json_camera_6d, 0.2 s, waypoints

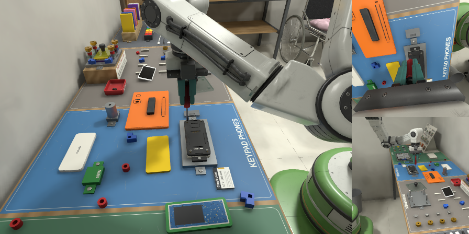R 29 -49 560, 4 79 61, 100 -7 2, 15. Base. Camera 1208, -4 -79 -61
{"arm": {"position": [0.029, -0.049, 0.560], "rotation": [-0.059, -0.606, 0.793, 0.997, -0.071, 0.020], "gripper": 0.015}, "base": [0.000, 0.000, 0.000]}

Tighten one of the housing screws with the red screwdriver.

{"arm": {"position": [0.029, -0.049, 0.561], "rotation": [-0.056, -0.607, 0.793, 0.998, -0.068, 0.018], "gripper": 0.000}, "base": [0.000, 0.000, 0.000]}
